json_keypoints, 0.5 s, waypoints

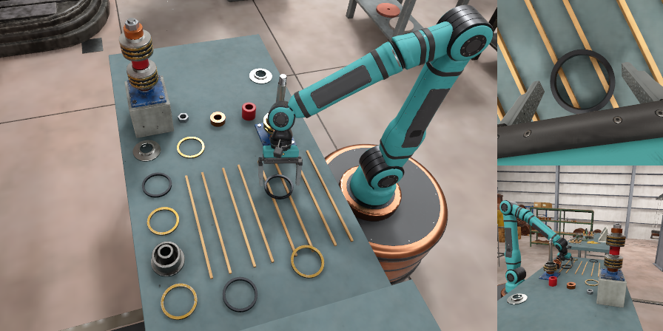R 519 49 41, 13 49 -86, 97 -26 0, 110. Camera 890 746 1111, -22 -58 -79, -95 30 4
{"arm": {"points": [504.2, -9.8, 144.5, 456.4, 65.3, 40.9, 582.1, 31.8, 40.4]}}

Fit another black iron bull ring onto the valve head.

{"arm": {"points": [504.6, -10.2, 128.2, 456.9, 64.9, 24.8, 582.5, 31.5, 24.2]}}
